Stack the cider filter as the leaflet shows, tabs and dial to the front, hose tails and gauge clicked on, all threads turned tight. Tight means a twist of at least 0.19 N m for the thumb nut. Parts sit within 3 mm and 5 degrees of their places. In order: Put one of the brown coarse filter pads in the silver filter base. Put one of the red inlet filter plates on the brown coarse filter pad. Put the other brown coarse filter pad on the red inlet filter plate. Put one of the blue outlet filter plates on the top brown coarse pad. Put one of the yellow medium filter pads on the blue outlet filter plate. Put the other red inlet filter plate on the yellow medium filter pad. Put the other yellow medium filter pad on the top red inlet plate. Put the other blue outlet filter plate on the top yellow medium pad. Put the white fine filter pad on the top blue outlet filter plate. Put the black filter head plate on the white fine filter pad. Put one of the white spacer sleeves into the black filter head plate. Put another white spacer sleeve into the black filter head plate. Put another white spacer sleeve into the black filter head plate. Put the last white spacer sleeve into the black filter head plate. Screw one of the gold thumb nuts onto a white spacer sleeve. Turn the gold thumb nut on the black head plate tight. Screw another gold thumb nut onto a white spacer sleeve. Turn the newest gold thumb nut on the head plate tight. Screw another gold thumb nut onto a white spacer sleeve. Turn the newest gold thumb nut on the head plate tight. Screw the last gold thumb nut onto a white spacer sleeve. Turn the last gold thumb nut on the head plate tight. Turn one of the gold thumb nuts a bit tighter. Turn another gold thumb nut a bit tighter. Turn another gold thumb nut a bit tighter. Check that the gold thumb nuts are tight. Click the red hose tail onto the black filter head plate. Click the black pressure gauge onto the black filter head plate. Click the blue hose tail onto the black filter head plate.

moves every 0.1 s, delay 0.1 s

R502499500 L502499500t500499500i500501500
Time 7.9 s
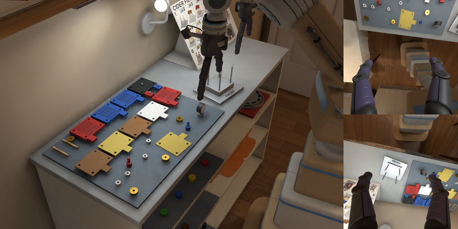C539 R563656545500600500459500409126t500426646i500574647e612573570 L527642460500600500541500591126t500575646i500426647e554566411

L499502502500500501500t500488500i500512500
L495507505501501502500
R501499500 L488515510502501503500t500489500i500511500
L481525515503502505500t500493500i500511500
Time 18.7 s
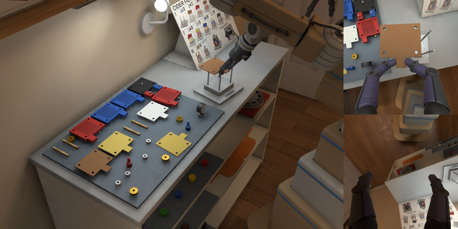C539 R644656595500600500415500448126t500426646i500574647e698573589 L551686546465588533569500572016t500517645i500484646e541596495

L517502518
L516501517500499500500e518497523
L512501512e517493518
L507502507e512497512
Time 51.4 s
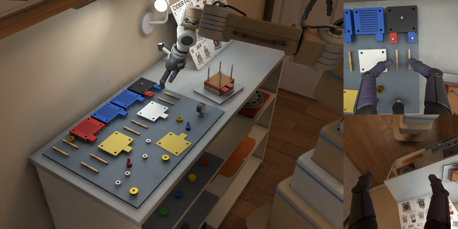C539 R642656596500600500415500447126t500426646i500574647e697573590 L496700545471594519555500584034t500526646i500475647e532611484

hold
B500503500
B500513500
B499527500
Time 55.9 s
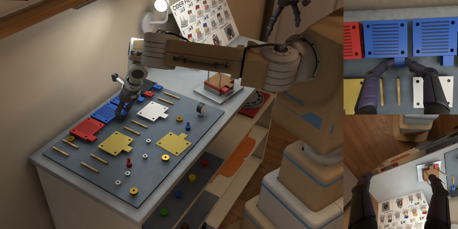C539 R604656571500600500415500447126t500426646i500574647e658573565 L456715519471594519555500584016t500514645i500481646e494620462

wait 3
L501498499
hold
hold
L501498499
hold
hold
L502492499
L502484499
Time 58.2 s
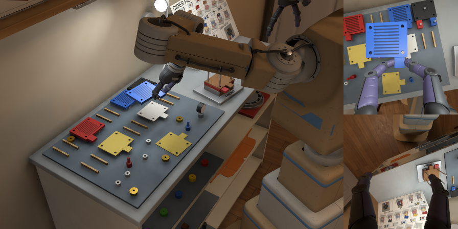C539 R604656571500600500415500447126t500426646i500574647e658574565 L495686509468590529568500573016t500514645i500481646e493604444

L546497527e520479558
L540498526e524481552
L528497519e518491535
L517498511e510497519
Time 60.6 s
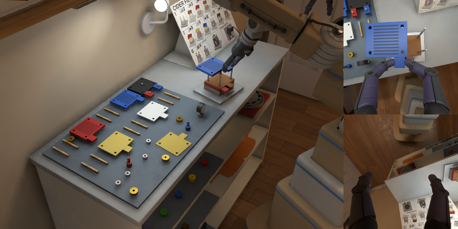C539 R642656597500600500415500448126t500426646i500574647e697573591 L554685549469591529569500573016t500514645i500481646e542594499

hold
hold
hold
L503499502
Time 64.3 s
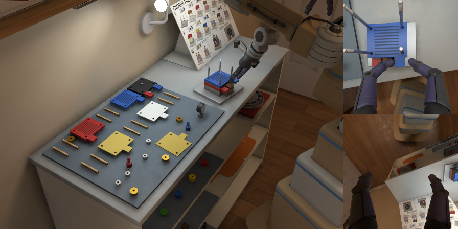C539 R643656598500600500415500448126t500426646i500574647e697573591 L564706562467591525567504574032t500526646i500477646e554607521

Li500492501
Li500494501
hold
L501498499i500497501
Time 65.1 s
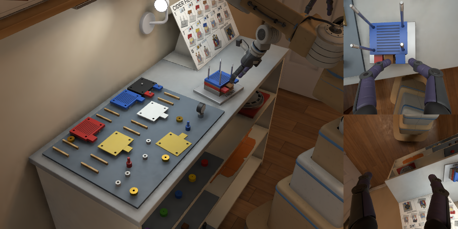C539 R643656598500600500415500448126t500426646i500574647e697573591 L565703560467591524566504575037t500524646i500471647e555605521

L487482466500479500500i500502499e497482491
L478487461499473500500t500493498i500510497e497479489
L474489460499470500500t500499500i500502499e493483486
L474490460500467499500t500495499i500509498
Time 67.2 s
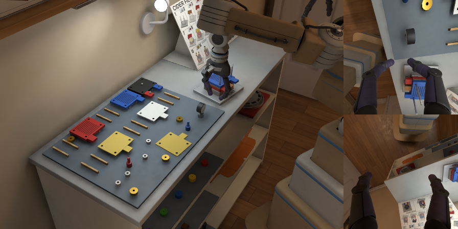C539 R641656596500600500415500448126t500426646i500574647e695573589 L540699525500600500423500563029t500523646i500478646e530605478

B486545500
B485549500
B485551500
B485550500
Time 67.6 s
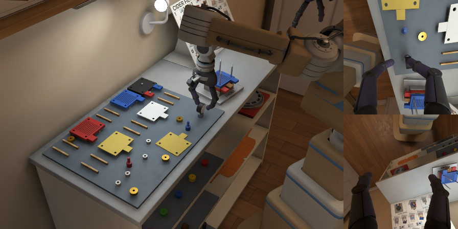C539 R628656581500600500415500448126t500426646i500574647e682573574 L526700510500600500423500563029t500523646i500478646e517605463

B486545500
B489536500
B492527500
B495516500
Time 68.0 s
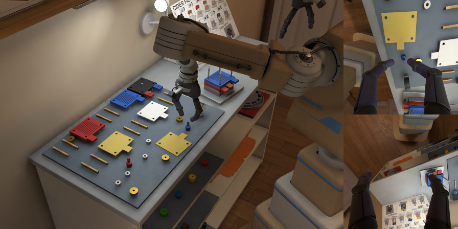C539 R614656565501600500415501448126t500426646i500574647e669573560 L512700495500600500423500563029t500523646i500478646e504604449

hold
hold
hold
hold
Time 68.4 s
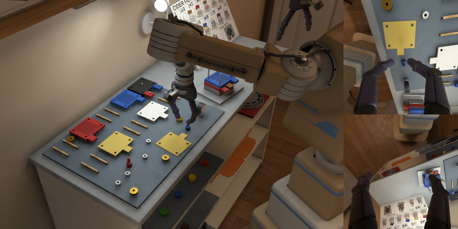C539 R612656563500600500415500448126t500426646i500574647e667573557 L510700492500600500423500563029t500523646i500478646e501604446

hold
hold
hold
hold
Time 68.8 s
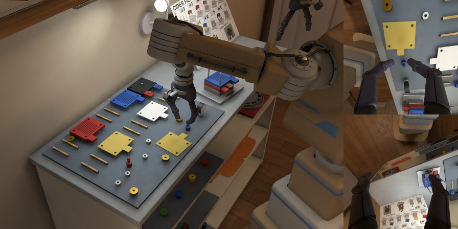C539 R612656563500600500415500448126t500426646i500574647e666573556 L510700492500600500423500563029t500523646i500478646e501605445

Lt500502501i500498501
Lt500513504i500487504
Lt500530504i500469504
Lt500543500i500457500
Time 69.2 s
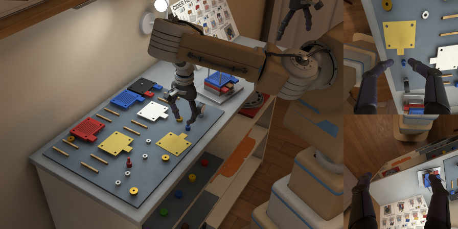C539 R612656563500600500415500448126t500426646i500574647e666573556 L510700492500600500423500563036t500527647i500474648e501605445

Lt500539496i500461496
hold
hold
Li500496499
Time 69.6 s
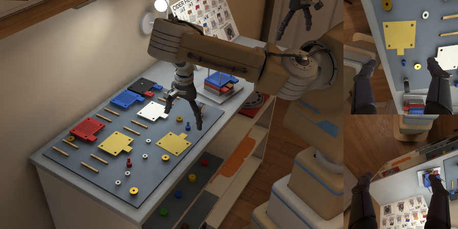C539 R612656563500600500415500448126t500426646i500574647e666573556 L510700492500600500423500563126t500573647i500430648e501605445

Lt500500499
Lt500497500i500503500
Lt500487500i500512500
Lt500487500i500512500
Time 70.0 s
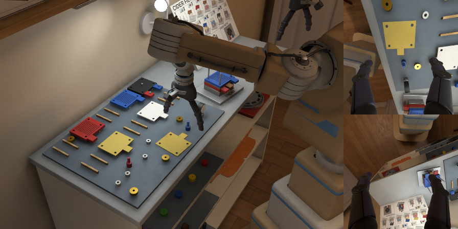C539 R612656563500600500415500448126t500426646i500574647e666573556 L510700492500600500423500563126t500574646i500427647e501605445

Lt500489500i500511500
Lt500493500i500511500
Lt500495500i500511500
Lt500495500i500511500
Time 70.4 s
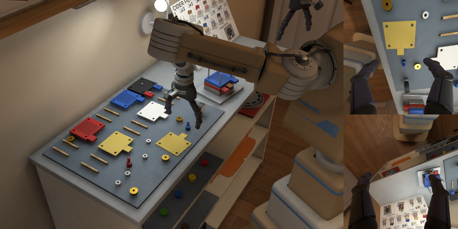C539 R612656563500600500415500448126t500426646i500574647e666573556 L510700492500600500423500563101t500559646i500442647e501605445

Lt500495500i500511499
Lt500493500i500512494
Lt500492500i500512490
Lt500492499i500513485
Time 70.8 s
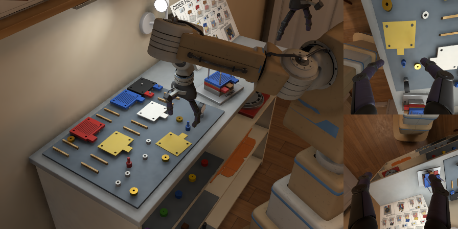C539 R612656563500600500415500448126t500426646i500574647e666573556 L510700492500600500423500563080t500553646i500456645e501605445

Lt500492496i500511489
Lt500492493i500510494
Lt500492490i500509498
Lt500488487i500506499
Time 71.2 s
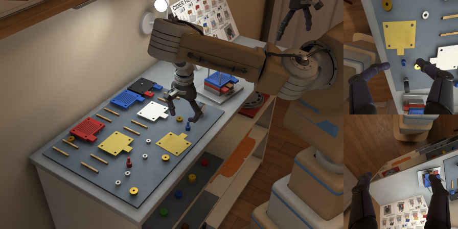C539 R612656563500600500415500448126t500426646i500574647e666573556 L510700492500600500423500563054t500542642i500471631e501605445

Lt500490491
Lt500492495
Lt500495499i500501500
Lt500495499
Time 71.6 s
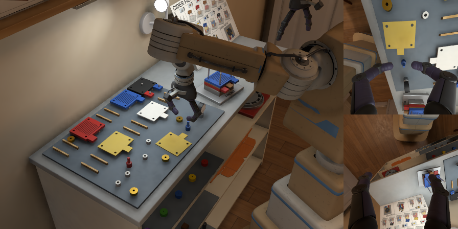C539 R612656563500600500415500448126t500426646i500574647e666573556 L510700492500600500423500563036t500529630i500477630e501605445

Lt500505503i500501500
Lt500497500
hold
hold
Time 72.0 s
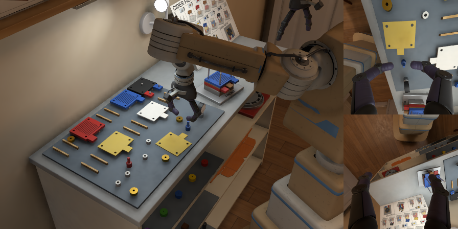C539 R612656563500600500415500448126t500426646i500574647e666573556 L510700492500600500423500563034t500529632i500478630e501605445

hold
L501505499
L502513500
L502525500e498520507
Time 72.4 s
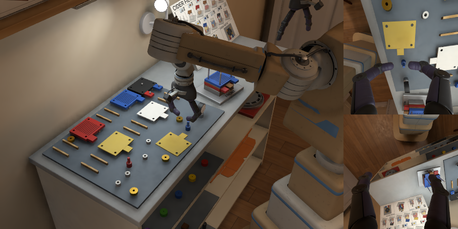C539 R612656563500600500415500448126t500426646i500574647e666573556 L510701492500600500423500563029t500523630i500478630e501605445

L502535501e498526509
L502535500e500523510
L502527500e500518508
L502518499e500515504
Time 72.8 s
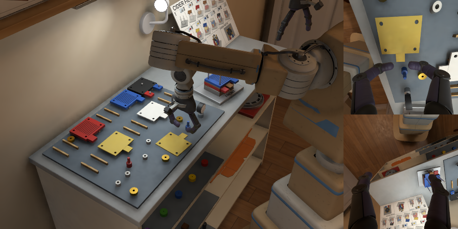C539 R612656563500600500415500448126t500426646i500574647e666573556 L510714492500600499423501563029t500523630i500478630e500614449

L502511500e500512503
hold
hold
L501498499
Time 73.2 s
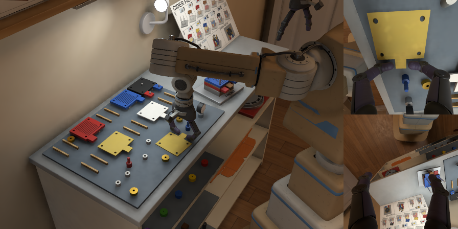C539 R612656563500600500415500448126t500426646i500574647e666574556 L511721492500600500423500563029t500523630i500478630e500619450

hold
Lt500496500i500505500
hold
Lt500496500i500505500
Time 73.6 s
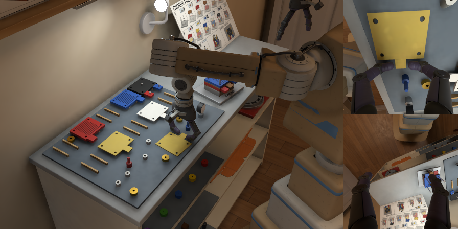C539 R612656563500600500415500448126t500426646i500574647e666574556 L511721492500600500423500563027t500523630i500479630e500619449

Lt500497500i500505500
Lt500497500i500505500
Lt500497500i500505500
Lt500500499i500503499
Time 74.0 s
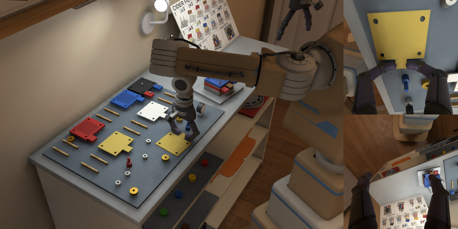C539 R612656563500600500415500448126t500426646i500574647e666574556 L511721492500600500423500563018t500519631i500484631e500619449

Lt500498498i500505497
hold
Lt500495498i500507497
Li500508497
Lt500494497i500509496
hold
L501497500t500493497i500510495
L501493500
L502488500t500492496i500511494
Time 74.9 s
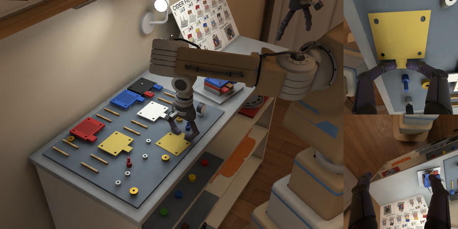C539 R612656563500600500415500448126t500426646i500574647e666574556 L510720492500600500423500563018t500519630i500485631e500619449

L502485500
L501479499
L501467499
L502458501500502500500
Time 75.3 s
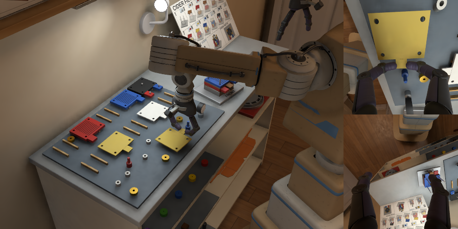C539 R612656563500600500415500448126t500426646i500574647e666574556 L510714492500600500423500563018t500519631i500484631e500615448

L502452504499507500500
L501456508499519500500
L502468513499536501500e507478513
L502479517499546501500
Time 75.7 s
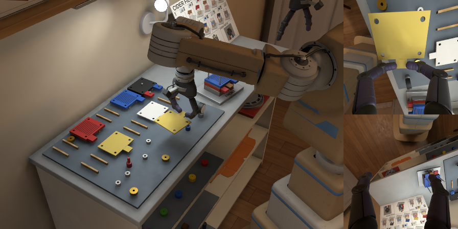C539 R612656563500600500415500448126t500426646i500574647e666574556 L511696494500600501432500573018t500519631i500484631e501606445

L501485519499549501500
L501488520499551500500
L502490520500550500500
L502492522501548500500
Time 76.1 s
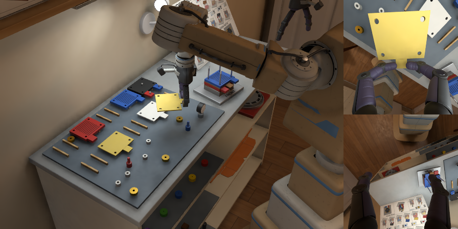C539 R612656563500600500415500448126t500426646i500574647e666573556 L510689502499600499498501600018t500519631i500484631e504600453

L501495521501544501500e511492521
L501497517500536501500
L501497512500525500500
L501498506501514500500
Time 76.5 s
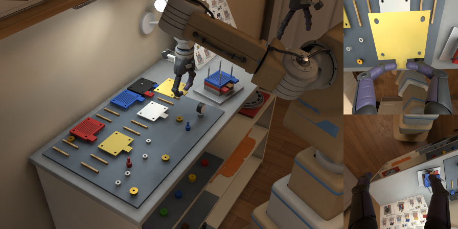C539 R612656563500600500415500448126t500426646i500574647e666573556 L511687512499600500562501578018t500519631i500484631e509596462

hold
hold
hold
L502498500
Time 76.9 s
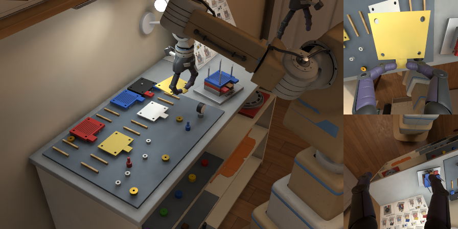C539 R612656563500600500415500448126t500426646i500574647e666573556 L510687513499600501569500573018t500519631i500484631e509596462

B501497500
B504487500
B508473500
B511460500
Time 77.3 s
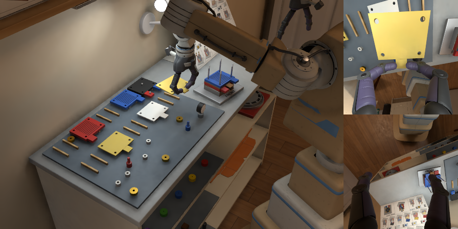C539 R613656564501600500415501448126t500426646i500574647e668573558 L512687514500600501568499573018t500519631i500484631e510596464

B514451500
B516446500
B516445500
B516447499
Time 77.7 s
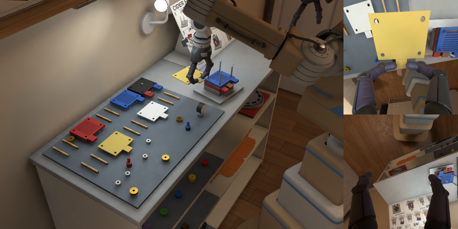C539 R630656583500600500415500448126t500426646i500574647e686573578 L529687533499600501568500573018t500519631i500484631e529596484

L500498497500500500500 B514453499
L501498499 B510465500
B507476500
hold
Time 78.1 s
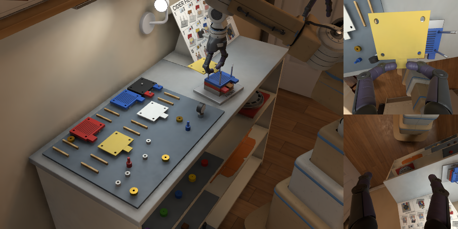C539 R642656596500600500415500448126t500426646i500574647e696573589 L541687546499600500569500573018t500519631i500484631e538596495

hold
hold
hold
hold
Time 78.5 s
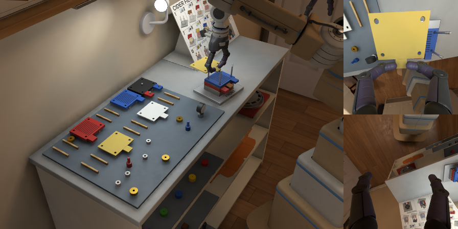C539 R643656597500600500415500448126t500426646i500574647e698573591 L542687547499600501568500573018t500519631i500484631e540596497

hold
hold
hold
L505499501
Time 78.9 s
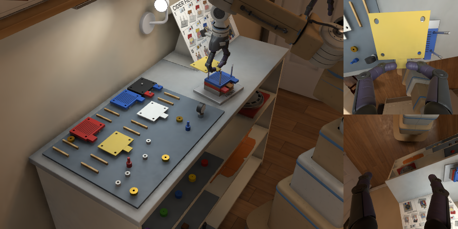C539 R644656598500600500415500448126t500426646i500574647e698573591 L542687548499600501569500573018t500519631i500484631e540596497

L510499504
L518500508
L525501511
L527501512
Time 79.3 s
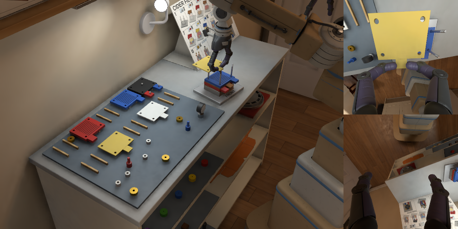C539 R643656598500600500415500448126t500426646i500574647e698573591 L546687550499600501569500573018t500519631i500484631e541596499

L526501512501500499500
L521502509
L514503505
L507504502
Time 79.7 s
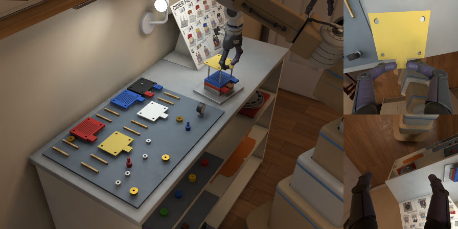C539 R643656598500600500415500448126t500426646i500574647e698573591 L556689555500600501568499573018t500519631i500484631e544597505

L503504500
L501503499
hold
L501498499500499500500
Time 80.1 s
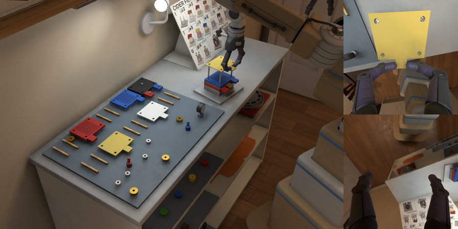C539 R643656598500600500415500448126t500426646i500574647e698573591 L558691556500600501569499573018t500519631i500484631e545599506

L501498499
hold
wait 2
L501499500
hold
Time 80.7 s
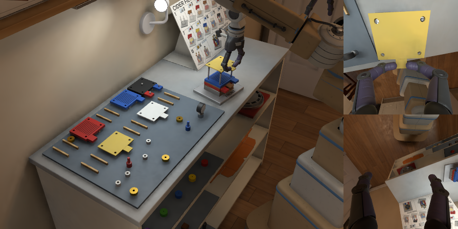C539 R643656598500600500415500448126t500426646i500574647e698573591 L557691556500600501568499573018t500519631i500484631e545599507

L502502500
L502504499
L501507499
L501509499
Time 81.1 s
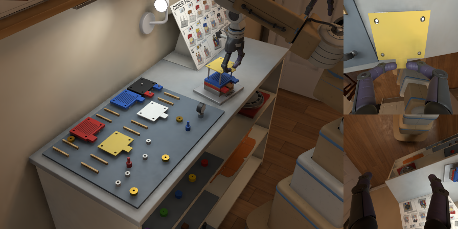C539 R643656598500600500415500448126t500426646i500574647e698573591 L558693556500600501568499573018t500519631i500484631e545600507

L501516499
L501522499
L501522499
L501518500
